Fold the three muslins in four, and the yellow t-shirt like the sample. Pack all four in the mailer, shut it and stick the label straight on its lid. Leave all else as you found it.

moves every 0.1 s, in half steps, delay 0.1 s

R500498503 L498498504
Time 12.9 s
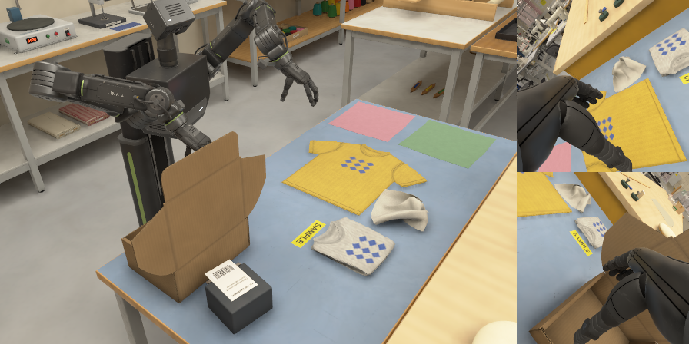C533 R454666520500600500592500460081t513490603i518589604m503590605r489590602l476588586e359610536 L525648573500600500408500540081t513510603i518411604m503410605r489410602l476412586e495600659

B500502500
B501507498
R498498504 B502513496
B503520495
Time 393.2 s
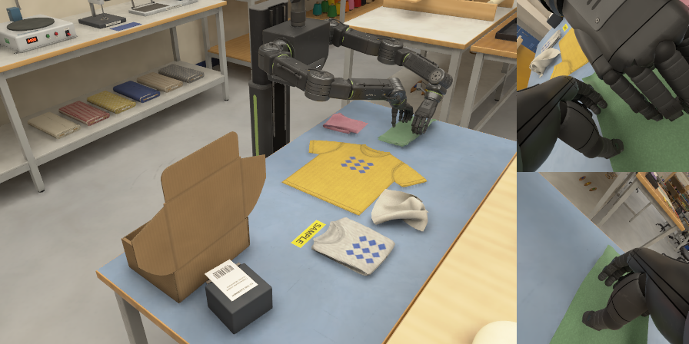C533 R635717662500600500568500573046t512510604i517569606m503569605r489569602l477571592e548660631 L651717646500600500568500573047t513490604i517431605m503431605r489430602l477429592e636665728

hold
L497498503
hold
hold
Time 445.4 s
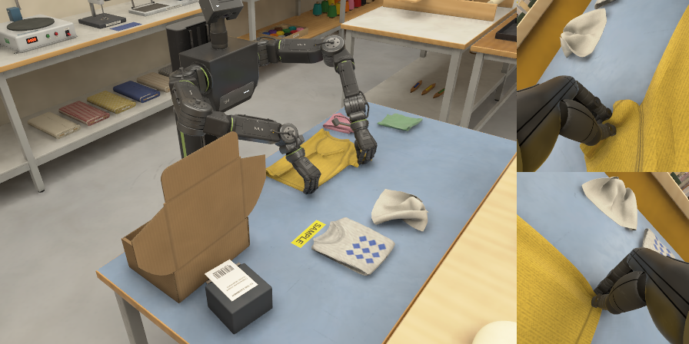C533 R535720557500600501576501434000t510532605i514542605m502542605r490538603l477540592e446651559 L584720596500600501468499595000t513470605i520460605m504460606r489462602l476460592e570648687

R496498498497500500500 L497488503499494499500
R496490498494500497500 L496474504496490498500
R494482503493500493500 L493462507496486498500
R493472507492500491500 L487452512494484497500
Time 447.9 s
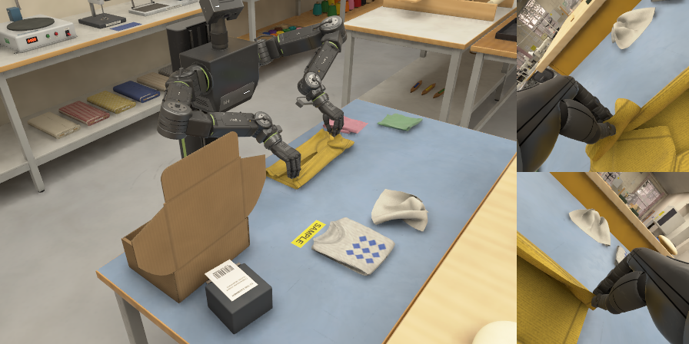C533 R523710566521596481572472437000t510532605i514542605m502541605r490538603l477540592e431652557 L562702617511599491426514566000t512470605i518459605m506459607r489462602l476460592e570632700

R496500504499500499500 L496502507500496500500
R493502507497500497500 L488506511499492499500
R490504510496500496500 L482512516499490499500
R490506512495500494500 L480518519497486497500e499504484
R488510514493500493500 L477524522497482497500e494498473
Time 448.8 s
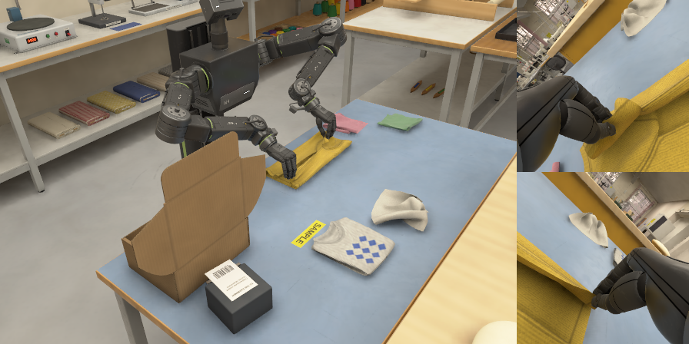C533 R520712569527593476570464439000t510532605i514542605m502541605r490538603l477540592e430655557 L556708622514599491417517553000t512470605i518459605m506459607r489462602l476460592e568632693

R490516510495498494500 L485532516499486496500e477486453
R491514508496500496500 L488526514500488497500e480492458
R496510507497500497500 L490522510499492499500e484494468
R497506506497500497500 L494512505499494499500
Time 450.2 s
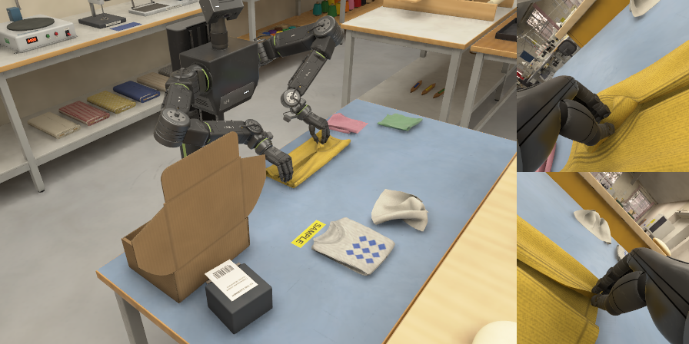C533 R517717571526594477571465439002t512532604i517545605m503548605r489548603l475549593e429658557 L551716626515599493410517541003t512469603i518453606m504453605r488453603l475451593e562628682

R493496510511500515500i501515500m501510500r501508499l501509499 L487498507504494507500r501489499l502490499e488482490
R491498508509500513500t500495500i500506500r501505499l501505499 L487498507503496509500t500505500m499495499r501495499l501496499e488482493
R491496508510500510500 L486498505503496509500i500499500e489484494
R491496508510500510500r500503500 L484498507503498509500e492488497
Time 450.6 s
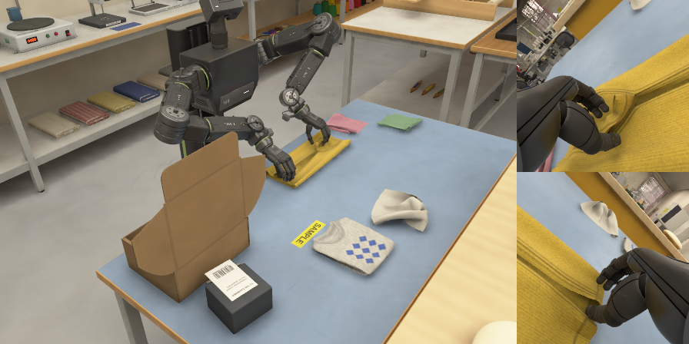C533 R516716573518597484573476436032t513517604i518562605m503561605r490560602l476563592e429655557 L549716627511599495408512538032t513483605i517438605m503439605r489439602l477437592e560624680

R491496508510500510500 L484498507504498507500
R491498508507500510500 L486498508504498507500
R494498508505500509500 L487498507503496506500
R496498507505500506500 L491498505501498504500
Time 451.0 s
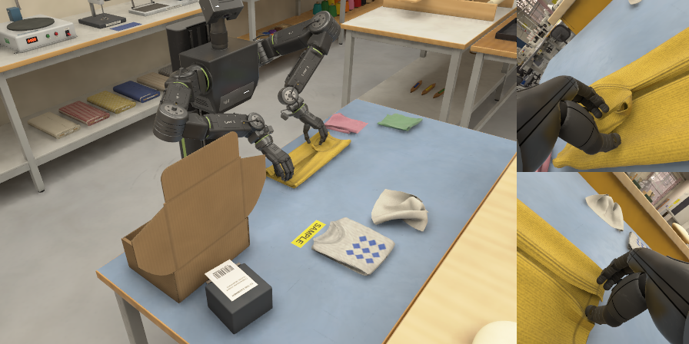C533 R514716574513599489575483435032t513517604i517562605m503561605r490562602l477564591e428653557 L546715628506600498407507537032t513483604i517438606m503439605r489438602l477436592e559622679

hold
hold
hold
hold
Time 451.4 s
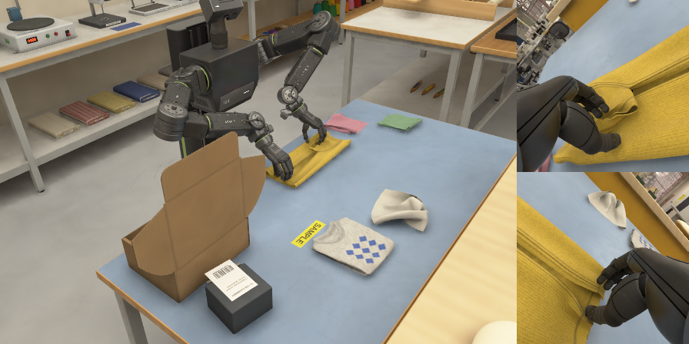C533 R513716575511599492575486435032t513517604i517562605m503561605r490562602l477564591e428653557 L545715629505600498407505536032t513483604i517438606m503439605r489438602l477436591e559622679

hold
R496490504500498503500 L498490504501504501500
R493482507503496506500 L497482506500508503500
R491470508504494507500 L501470507500512503500
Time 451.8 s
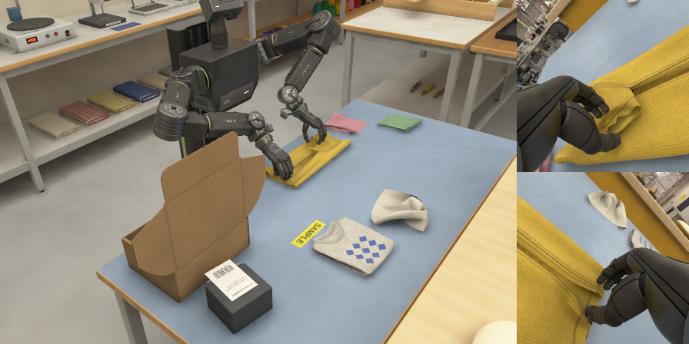C533 R513715575510599492575487435032t513517604i517562605m503561605r490562602l477564591e428653557 L545715629504600499407505537032t513483604i517438606m503439605r489438602l477436592e559622680

R493466510504490507500 L504466507500516503500
R497466511504484507500 L510466510503522503500
R500468511504480507500 L514468512503528503500
R504468513503478506500 L522468515501532501500
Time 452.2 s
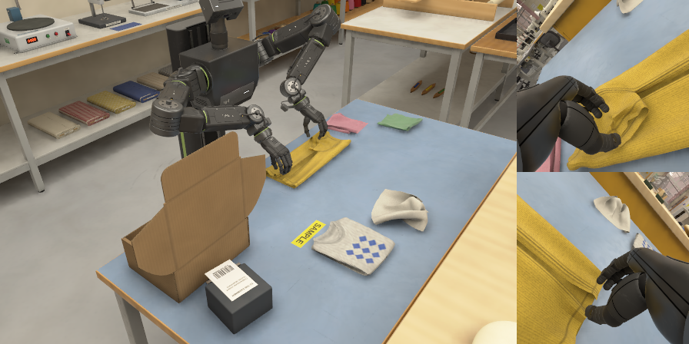C533 R512710576506600495580492441032t513517604i517562605m503561605r490562602l477564591e426649557 L546709630503600499412503548032t513483604i517438606m503439605r489438602l477436591e560618687

R507466516503478506500 L529466519500534503500e528504591
R511464520503478506500 L537464522500534503500e533518606
R512464522503478506500 L540464525501532501500e532530607
R512464522504480504500 L540466525501528501500e522530597
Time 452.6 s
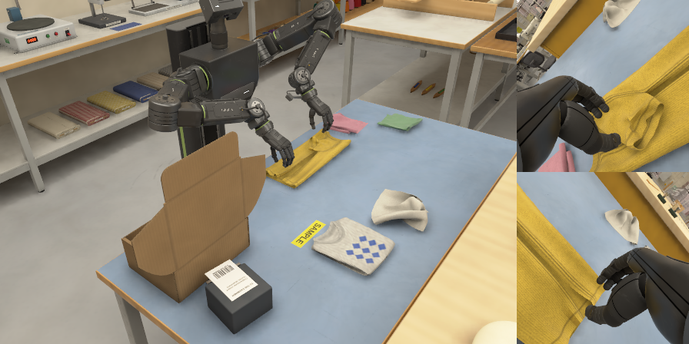C533 R513704579503600497588496453032t513517604i517562605m503561605r490562602l477564591e425646558 L551703633501600499424501565032t513483604i517438606m503439605r489438602l477436591e564618702

R509468519504482504500 L537468522501524501500e517530588
R507472516503486503500 L531472518501520501500e510526570
R505478511501490501500 L524478514500516500500e507522551
R501488507501494501500 L514488509
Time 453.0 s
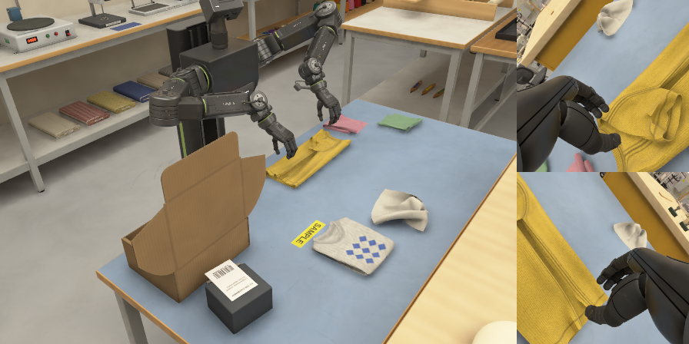C533 R515698582500600499593499462032t513517604i517562605m503561605r490562602l477564591e425642558 L558697637500600500435500576032t513483604i517438606m503439605r489438602l477436591e568623719

R500494503
R499498501 L500498503
hold
hold
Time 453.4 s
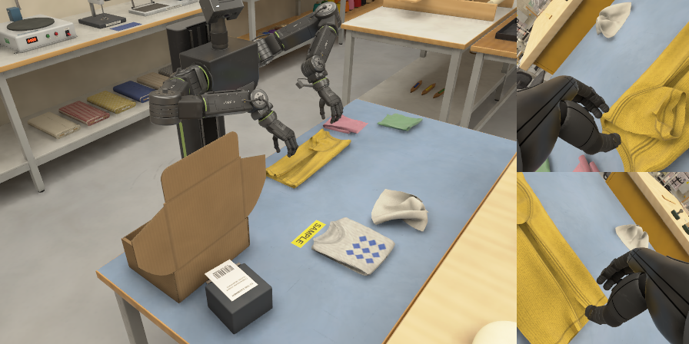C533 R515697583500600500593500464032t513517604i517562605m503561605r490562602l477564591e426642558 L559696637500600500437500577032t513483604i517438606m503439605r489438602l477436591e568624722

R507500516500494500500t500495500i500505500m500506500r500505500l500505500e516492502 L503500500500506500500t500505500i500495500m500494500r500495500l500495500
R514500533500488500500t500493500i500507500m500507500r500507500l501504500 L508500500500514500500t500510500i500490500m500490500r500490500l500490500e505518514
R524500552500480500500l501504500 L514500500500522500500e509532524
R532498566500476500500l500503500 L518500502500528500500t500505500e510540531
R537498578500470500500 L523500501500532500500e509540533
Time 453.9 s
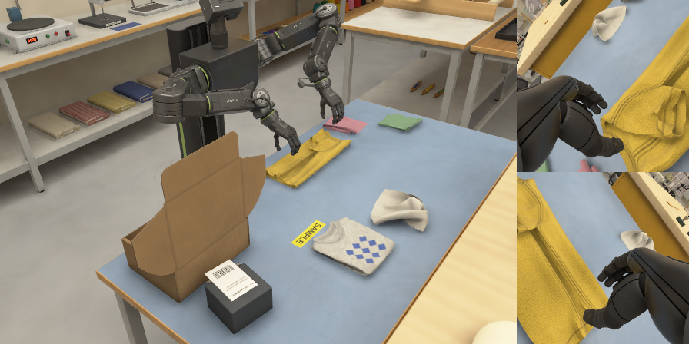C533 R518698587500600500595500470044t513511604i517568606m503568606r490568602l477568592e430640559 L561696637500600500442500582048t513491604i517430606m503430605r489430602l476427592e569627725

R540500583500466500500 L525502501501536501500e506534530
R540500586500464500500 L525502501500538500500e505530526
R540498583501466499500 L523502501499540501500e504530521
R540498581501466499500 L523502501499540501500e504526516
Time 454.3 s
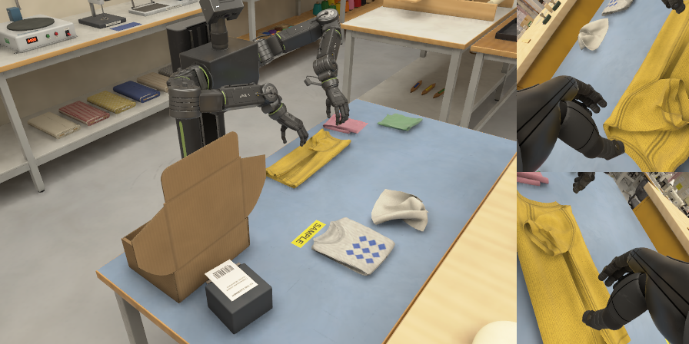C533 R525698602499600499599501490046t513510604i517569605m503568605r490569602l477570592e442638560 L565697637500600501462499592051t513492604i517429606m503429605r489428602l476426591e570633730

R537500578501464499500 L521504499500540500500
R537500572501464499500 L520502498499540499500
R536500568501464499500 L517504498499540499500
R535500563501464499500 L514504498499540501500
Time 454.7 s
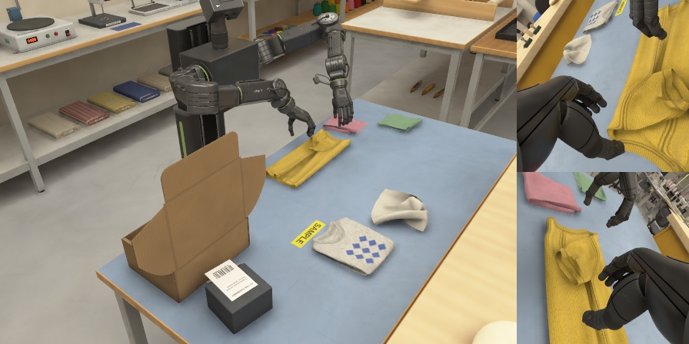C533 R531698614499600499600501509046t513510604i517569605m503568605r490569602l477570592e454637564 L569697637499600501483499599051t513492604i517429606m503429605r489428602l476426591e570637732

R533500559501466499500 L513504499500538500500
R536498556501466499500e553502527 L511504498500538500500
R538498555500466497500e553500530 L510504496499540499500
R545502559499466499500 L509508495500540500500
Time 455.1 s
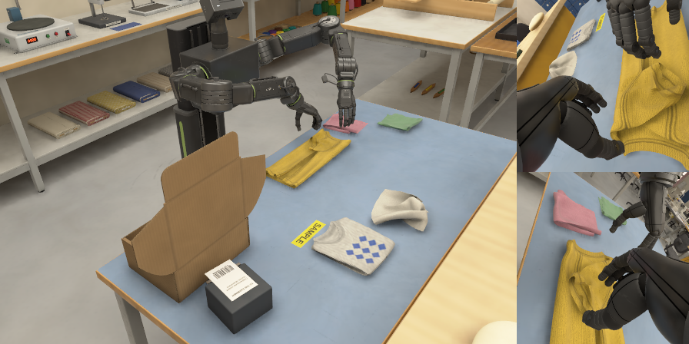C533 R539698627499600500594501533046t513510604i517569605m503568605r490569602l477570592e464638568 L572699636499600501510499599051t513492604i517429606m503429605r489428602l476426591e571640732

R550508565500466500500 L509512495500540500500
R553514568501466499500 L509516495500540500500
R552518567501468499500 L510518496499540501500
R546522561501468499500 L507518496500540500500e507518472
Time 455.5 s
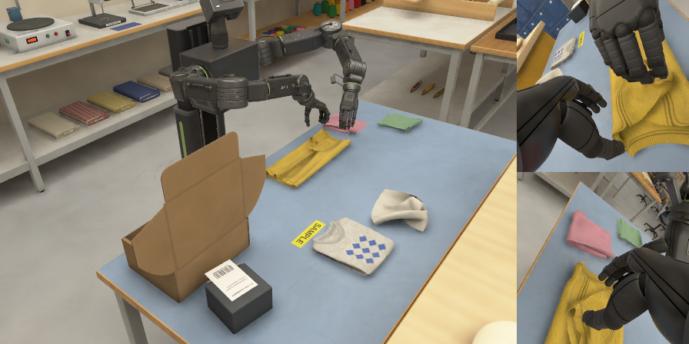C533 R548699638499600499585501553046t513510604i517569605m503568605r490569602l477570592e476640575 L575701635499600501535500594051t513492604i517429606m503429605r489428602l476426591e573644728

R539524554501468499500 L504520496499540499500e507516466
R530526541500468497500 L503522497499538499500
R520530528500470497500 L500526497500536500500
R514548517501480499500 L499540499500524500500
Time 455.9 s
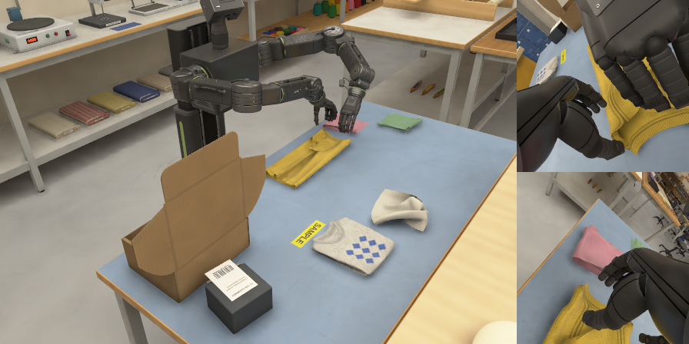C533 R556704648499600499572501569046t513510604i517569605m503568605r490569602l477570592e486647583 L576705635500600500557500582051t513492604i517429606m503429605r489428602l476426591e574648723

R507562510501490499500e516544515 L499558499
R503566506e511532512 L497560500
R498554504e507526507 L497550500e502520493
R496532501 L496530501
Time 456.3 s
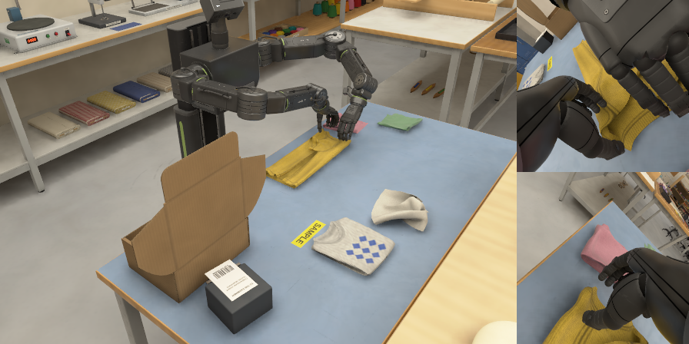C533 R559714651500600500565500576046t513510604i517569605m503568605r490569602l477570592e489654586 L576714634499600500565500576051t513492604i517429606m503429605r489428602l476426591e575652719

R496512498
hold
hold
hold
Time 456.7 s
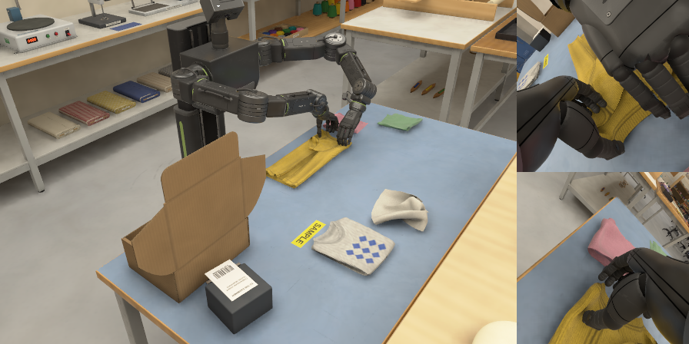C533 R559718651500600500566500576046t513510604i517569605m503568605r490569602l477570592e489657586 L576718634499600500565500576051t513492604i517429606m503429605r489428602l476426591e575654719

hold
hold
L497498497
R496498498
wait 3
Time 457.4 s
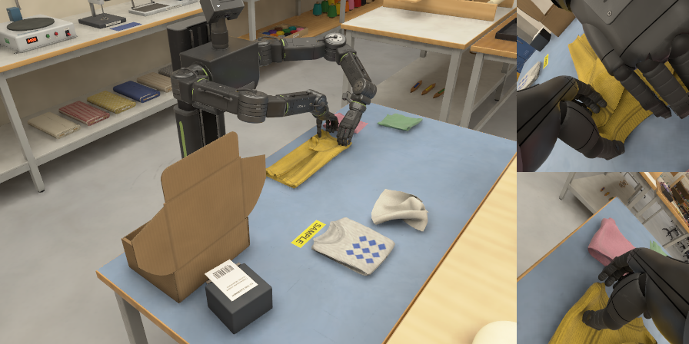C533 R559718651500600500566500575046t513510604i517569605m503568605r490569602l477570592e489657586 L576718634500600500565500576051t513492604i517429606m503429605r489428602l476426591e575654719

hold
R497502500 L497500500
R497504500 L497504500
R497506500 L497506500
R497508500 L499508501
R497508500 L499506501
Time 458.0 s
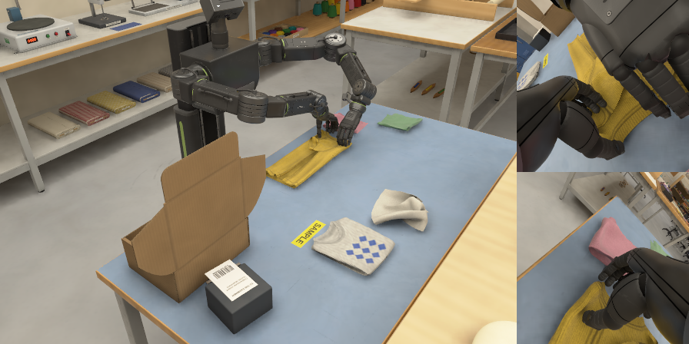C533 R558719651500600500566500575046t513510604i517569605m503568605r490569602l477570592e489657586 L576719634499600500565500576051t513492604i517429606m503429605r489428602l476426591e575654718

R497508500 L497506500
R497508500 L497506500
Li501501500
hold
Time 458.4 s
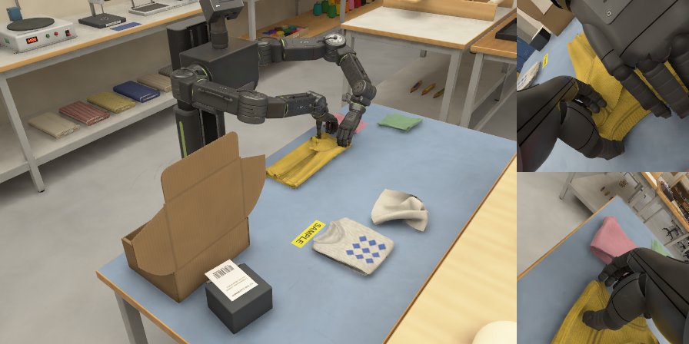C533 R558720651500600500566500575046t512510604i517569605m503568605r490569602l477570592e489658586 L576719634500600500565500576051t513492604i517429606m503429605r489428602l476426591e575655718

R499506499500500500500t500500501 L500506500
hold
Lm500499501
L497506500
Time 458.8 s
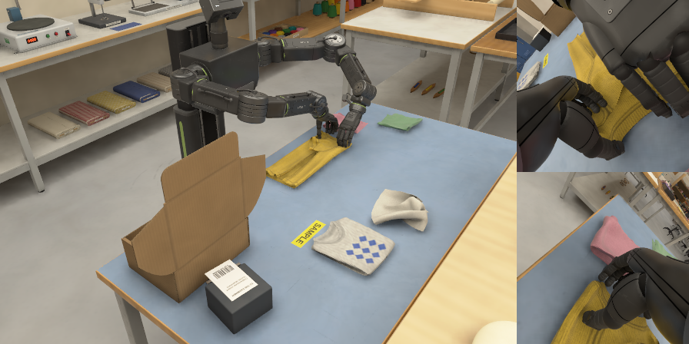C533 R558720651499600499566501575046t512510605i517569605m503568605r490569602l477570592e489658587 L576719634499600499565501576051t513492604i518429605m503429605r489428602l476426591e575655718

hold
Rt501500500
Rt500502500i500497500m500497500r500497500l500497500 Lt500497500i500503500m500502501r500503500l500504500
R496506496t500505500i500495500m500495500r500495500l500494500 L496506498t500495500i500505500m500505500r500505500l500506500
R495506494500500500500m500495500r500495500 L494506497500502500500t500495500r500505500l500506500
R495506494i500495500m500494500r500495500l500494500 L494506497t500495500i500505500m500505500r500505500l500506500
R495506494t500504500i500495500m500494500r500495500l500494500 L494506497t500496500i500505500m500505500r500505500l500506500
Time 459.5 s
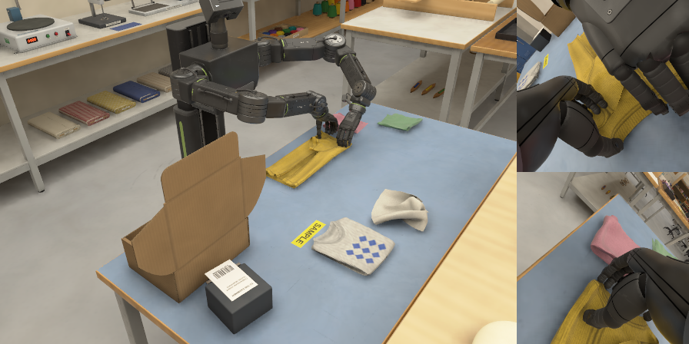C533 R558720651499600499566501575041t513512605i517565606m503565606r490565602l477566592e489657586 L576719634499600499565501576045t513489605i518431605m503431605r489432602l476431592e575655718

R493506493t500504500i500494500m500494500r500495500l500495500 L493506496503500500500t500496500i500505500r500505500l500506500
R493506493t500504500i500494500m500494500r500495500l500495500 L493506496t500496500i500505500m500504500r500505500l500506500
R493506493t500504500i500494500m500494500r500495500l500495500 L493506496t500496500i500505500m500504501r500505500l501505500
R493506496t500504500i500494500m500494500r500495500l500495500 L493506496t500496500i500505500m500504501r500505500l501505500
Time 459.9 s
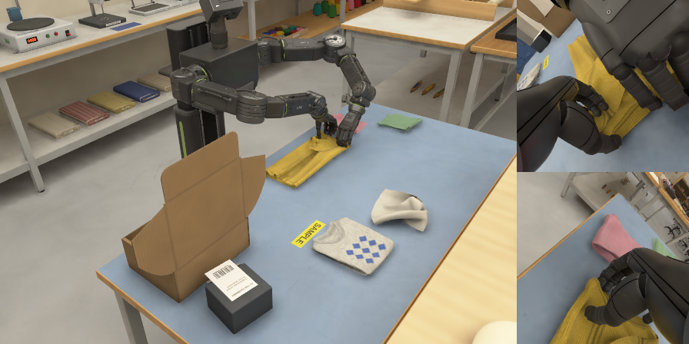C533 R557720649499600498566502575028t513517604i517558606m503557606r490558602l477559592e489657585 L575719633499600499566502576035t513484605i518436605m503437605r489439602l476440592e575656717

R493506496i500494500m500494500r500495500l500495500 L493506496t500496500i500505500m500504501r500505500l500505500
R493506493t500503500i500493499m500494499r500495500l500495500 L493508496t500495500i500505500m500505500r500505500l500505500
R493506493t500504500i500493499m500494499r500495500l500495500 L493508496t499495500i500505500m500505500r500505500l500505500
R493506493i500493500m500494500r500495500l500495500 L494506497t499495500i500505500m500505500r500505500l500505500
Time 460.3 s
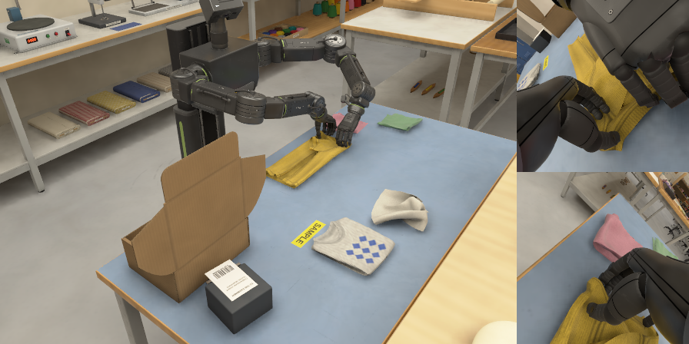C533 R556720649499600499566502575017t513521604i517552606m503549606r490552602l477552592e488657584 L574719632499600499565502576025t513480605i518441605m503442605r489445602l477446592e575656717

Rt500503501i500494500m500495500r500495500l500495500 L496506498t500495500i500505500r500505500l500505500
Rt500504501i500492499m500495500r500495500l500495500 Lt500494500i500505500m500504501r500505500l500505500
Rt500504500i500491498m500494499r500495500l501495500 Lt500493500i500505500m500504501r500505500l500505500
Rt500506500i500491498m500494500r500495500l501495500 Lt500493499i500506500m500505500r500505500l500505500
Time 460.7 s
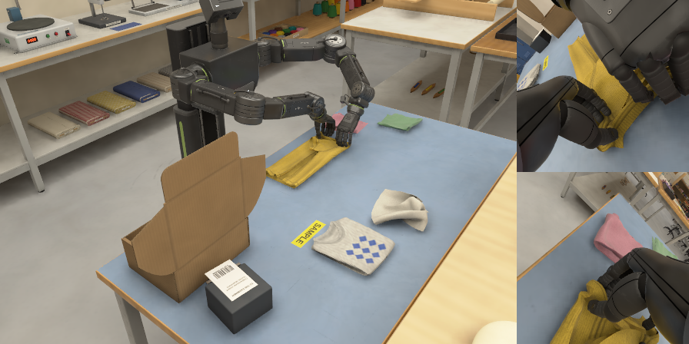C533 R556719648499600499566501575008t513525605i518547607m503544606r490546602l476546592e487657584 L574719631499600499565502576016t513475605i518446606m503447605r489451602l477453592e575655716

Rt500507500r500495500l500495500 Lt500492500i500506500m500506500r500505500l500505500
Rt500508498m500497498r500495500l500497500 Lt500493499i500507499r500505500l500505500
Rt501517495i499490496m501495497 Lt500493499i500508499m500506499r500505500
Rt502524491i498486494m501492496 Lt500492499i500508499m500506499r500505500
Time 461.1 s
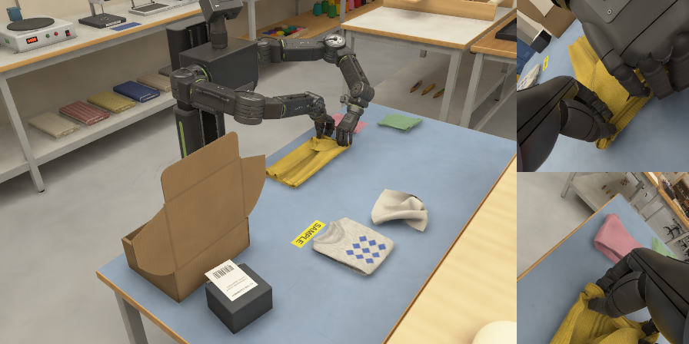C533 R556719648499600499566501575003t512526606i518543606m503540607r489541603l476541592e487657584 L573719631499600499566501576006t513469605i518450606m503451606r489456602l476458592e575655716

Rt503524491m501492496 Li500503499m500506500l501500500
Ri497486494 L500506503t500497499m500506500
R499506499 Lt500491497i499507498m500502499
Rt503524490 Lt501482494i499511497m501503497
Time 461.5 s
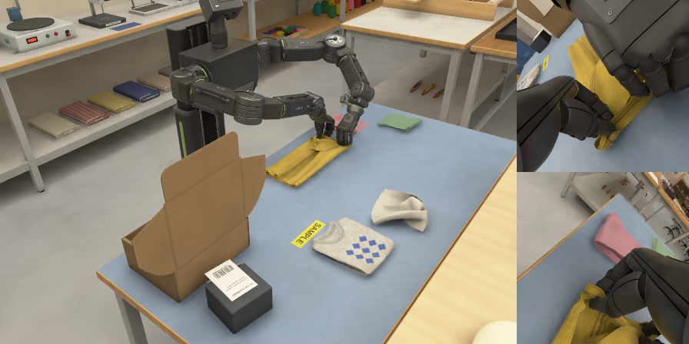C533 R556719648499600499566501575000t512528605i518541605m502539606r489538603l477540592e487657584 L573719631499600499566501575001t513468606i518452606m503455606r489462602l477460592e575655716

Rt503525490 Lt502475490i499515495m501505497
Lt503474489i499515494m501506497
hold
hold
R497494500501500499500 L497494500501500499500
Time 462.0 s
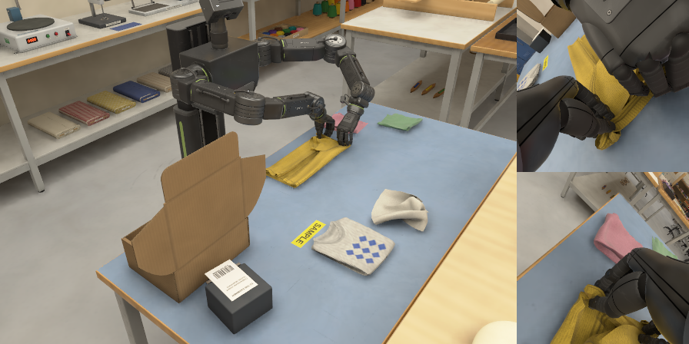C533 R556719648499600499566501575000t513528605i520541605m502539606r489538603l477540592e487657583 L574719631499600499565501576000t513466606i519454606m504455606r489462602l477460592e575655716

R494480497504500496500 L496480498504500496500
R492460494506500495500 L492460494506500495500
R486444488509498492500 L488442490507500493500
R481432482509498492500 L481432482507500493500
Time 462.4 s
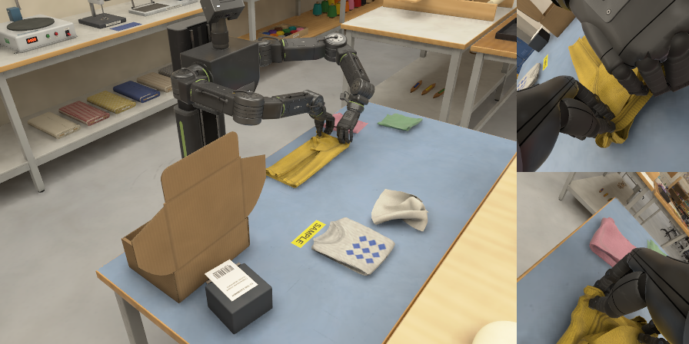C533 R555715647501600501566498575000t513528605i520541605m502539606r489538603l477540592e485656582 L573715630501600502565498576000t513466606i519454606m504455606r489462602l477460592e575653716

R475428477512500492500 L475428477507500493500
R471430469510500493500e455478460 L470428468507500493500e494452464
R464434462510500493500e448478459 L466432464507500493500
R460438458507500493500 L460440458507500493500
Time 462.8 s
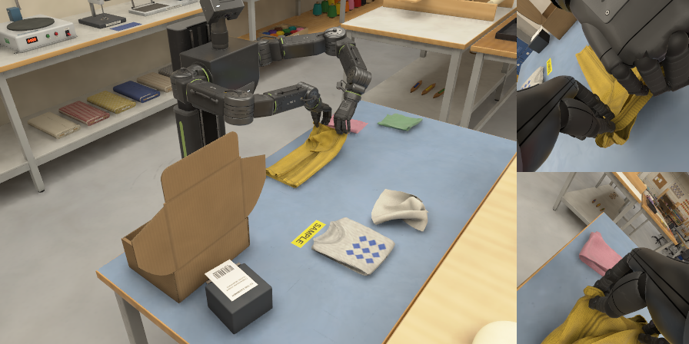C533 R551703643507600507565490575000t513528605i520541605m502539606r489538603l477540592e479652575 L569702626505600506565492575000t513466606i519454606m504455606r489462602l477460592e574646712

R456446453507500493500 L458446455507500493500
R454452450509500495500 L454452450507500493500
R452458446509500495500 L452456446506500495500
R450466443509498495500 L448466445506500495500
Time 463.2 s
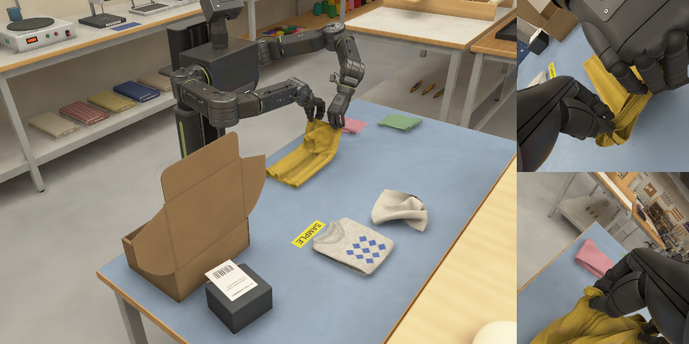C533 R544693634511599513565483574000t513528605i520541605m502539606r489538603l477540592e467650568 L562693618509599511565485575000t513466606i519454606m504455606r489462602l477460592e572638703

R448472442507498493500 L448472442506500495500e475474430
R448480445507500493500 L449478446506500495500e472474433
R454484450507500496500 L454484450506500495500
R462490459506500497500 L462488459
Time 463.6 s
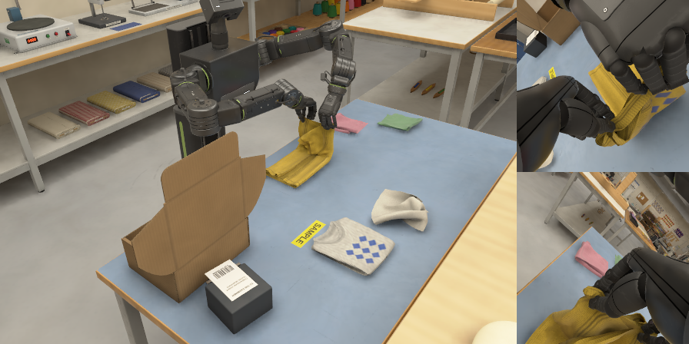C533 R535688624516597517564477574000t513528605i520541605m502539606r489538603l477540592e453652561 L553688607513598515564480574000t513466606i519454606m504454606r489462602l477460592e568633691

R471494469504500499500e458506490 L470494471503500497500
R482496484 L482496484
R492498494 L492498494
hold
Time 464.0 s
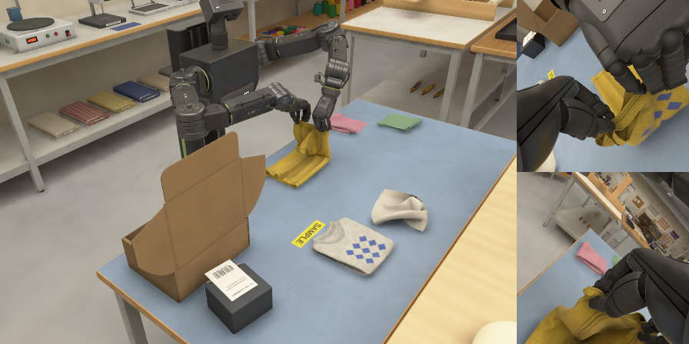C533 R531687618517597520563474573000t513528605i520541605m502539606r489538603l477540592e444654559 L549687602514597517564478574000t513466606i519454606m504454606r489462602l477460592e565632684

hold
hold
hold
R500500503 L500500503
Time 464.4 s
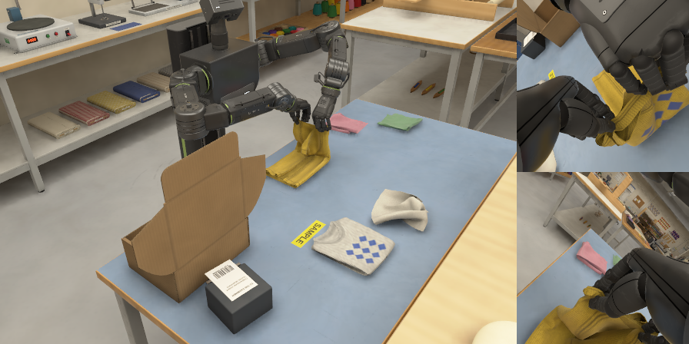C533 R530687618517597520563474573000t513528605i520541605m502539606r489538603l477540592e444653559 L548687602514597517564478574000t513466606i519454606m504454606r489462602l477460592e565632684

R500500506 L501500504
hold
hold
hold
hold
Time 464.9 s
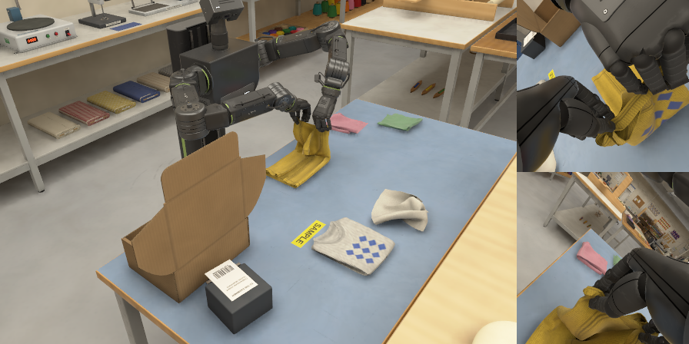C533 R531687619517597520563474573000t513528605i520541605m502539606r489538603l477540592e444653559 L549687602514598517564478574000t513466606i519454607m504454606r489462602l477460592e565632684

hold
hold
hold
hold
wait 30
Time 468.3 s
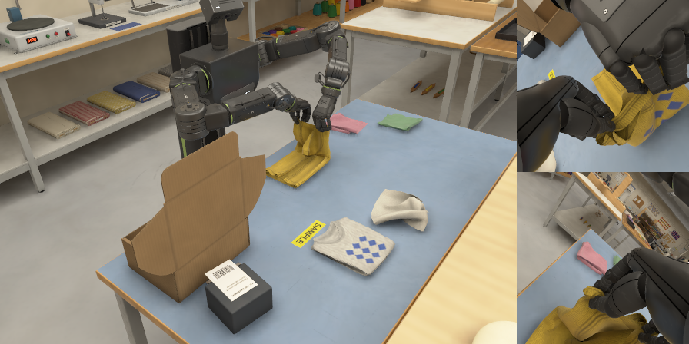C533 R531687619517597520563474573000t513528605i520541605m502539606r489538603l477540592e444653559 L549687602514597517564478574000t514465605i519453607m504455606r489462602l477460592e565632684

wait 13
R492500494501500499500e489500497 L492500494e498494489
R482502484503500497500e476504495 L484502485500500497500
R473506471503500494500 L474506475502502496500
R466510464503500494500 L467510468503502494500
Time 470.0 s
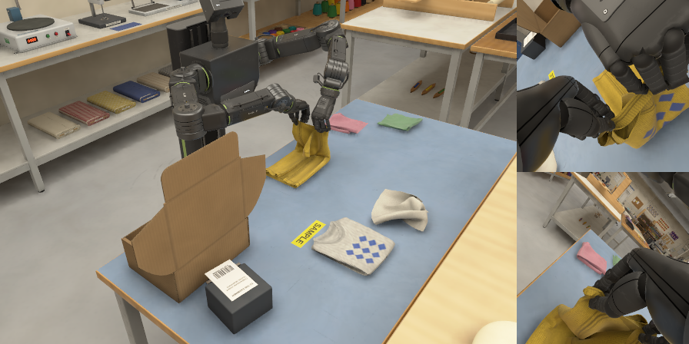C533 R529687617518596521563473573000t513528605i520541605m502539606r489538603l477540592e442653558 L547687600515597517564477574000t514464605i519453607m504455606r489462602l477460592e564631682

R460514458506500495500 L462512459504500496500
R458518455506500495500 L458516455504500496500
R456524453507500493500 L456522453504500496500
R456528453507500493500 L458526455503500494500
